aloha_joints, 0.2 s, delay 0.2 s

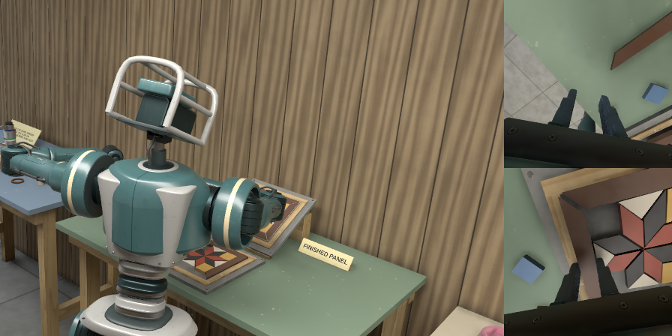R joints 73 2 -86 87 -107 92 -76, 398 78 48, 0 0 -100, -35 -94 0, 26. L joints 80 76 -85 118 -94 87 -118, 378 340 97, 0 0 -100, 35 -94 0, 36. Torso joints 423. Base. Camera -1246 -629 923, 91 27 -32, 31 -95 8
[1.396, 1.332, -1.489, 2.061, -1.648, 1.511, -2.058, 0.33, 1.282, 0.032, -1.506, 1.511, -1.859, 1.605, -1.321, 0.24, 0.423, 0.000, 0.000, 0.000]

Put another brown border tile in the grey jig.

[1.396, 1.332, -1.489, 2.062, -1.648, 1.511, -2.058, 0.33, 1.266, 0.031, -1.522, 1.500, -1.874, 1.585, -1.325, 0.21, 0.424, 0.000, 0.000, 0.000]
